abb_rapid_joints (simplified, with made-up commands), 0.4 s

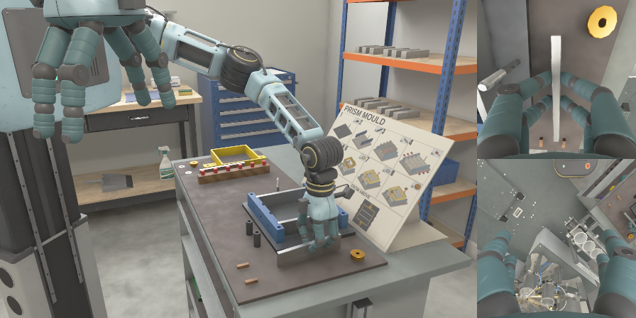R joints -43 133 60 104 -59 89 138, 429 -195 456, 0 0 -100, 0 100 0, 112, tips 19 -66 131, 19 66 131, -19 66 131, -19 -66 131. L joints 67 29 -101 57 -96 62 -9, 533 246 46, 0 1 -100, 76 -65 -1, 3, tips 19 9 130, 19 -10 130, -19 -10 131, -19 10 130. Torso joints 891. Base. Camera 710 -457 539, -44 82 -37, 89 46 -3
T_ROB_R: MoveAbsJ [-43.1,132.5,59.7,104.3,-58.9,89.5,138.5], v10, fine, tool0;
T_ROB_R: g_MoveTo 111.7;
T_ROB_R: Set_thumb [18.6,-65.8,131.2];
T_ROB_R: Set_index [18.6,65.7,131.2];
T_ROB_R: Set_middle [-18.6,65.7,131.2];
T_ROB_R: Set_ring [-18.6,-65.7,131.2];
T_ROB_L: MoveAbsJ [67.1,29.1,-101.1,56.7,-96.1,61.6,-8.9], v10, fine, tool0;
T_ROB_L: g_MoveTo 3.2;
T_ROB_L: Set_thumb [18.5,9.3,130.0];
T_ROB_L: Set_index [18.6,-10.2,130.3];
T_ROB_L: Set_middle [-18.6,-9.8,130.5];
T_ROB_L: Set_ring [-18.6,9.7,129.9];
Set_torso [890.5];
Set_base [0.0,0.0,0.0];

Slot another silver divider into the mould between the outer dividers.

T_ROB_R: MoveAbsJ [-43.0,132.4,59.7,104.6,-58.9,89.4,138.6], v10, fine, tool0;
T_ROB_L: MoveAbsJ [75.5,43.3,-100.1,76.7,-96.4,68.8,-5.5], v200, fine, tool0;
T_ROB_L: g_MoveTo 0.0;
T_ROB_L: Set_thumb [18.5,-15.0,116.0];
T_ROB_L: Set_index [18.6,23.8,107.0];
T_ROB_L: Set_middle [-18.6,25.0,106.0];
T_ROB_L: Set_ring [-18.6,-23.5,106.7];
Set_base [-0.1,0.0,0.0];
